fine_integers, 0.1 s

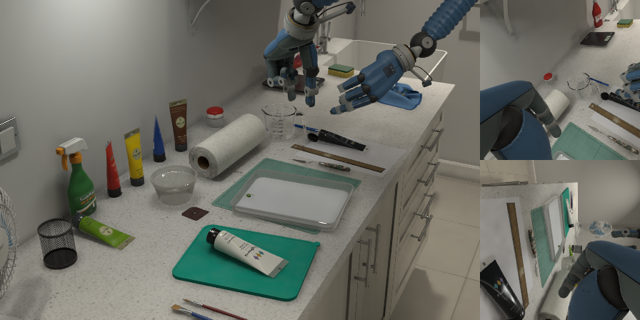R 752 -180 144, 82 5 -57, -6 100 1, 36, tips 26 32 198, 27 118 200, 11 70 119, -18 65 106. L 767 123 282, -17 0 -98, -85 51 15, 38, tips 26 -31 198, 27 -119 200, 11 -70 120, -19 -65 107. Camera 106 1664 938, 43 -78 -45, -88 -47 -2
75164,-17998,14434,-572,21824,399,3607,2603,3207,19798,2670,11840,20011,1104,6970,11949,-1844,6469,10619,76654,12262,28218,14832,-25944,-1342,3763,2629,-3112,19791,2669,-11930,19993,1094,-7000,11956,-1850,-6471,10653

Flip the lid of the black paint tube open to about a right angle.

done
